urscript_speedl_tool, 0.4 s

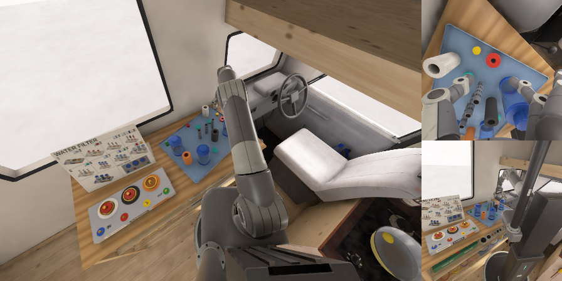R 88 759 781, 0 100 -1, 94 -1 -34, 75, tips 0 -50 176, 30 124 157, 0 48 178, -30 122 160. Base. Camera 899, 0 84 55, 100 0 0

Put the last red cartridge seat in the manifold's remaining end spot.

speedl(in_tool([0.031, 0.015, 0.152, 0.00, -0.01, 0.07]), a=5)
rq_move(128)
set_thumb([0.000, 0.000, 0.000])
set_index([0.000, 0.000, 0.000])
set_middle([0.000, 0.000, 0.000])
set_ring([0.000, 0.000, 0.000])
set_base([0.000, 0.000, 0.000])
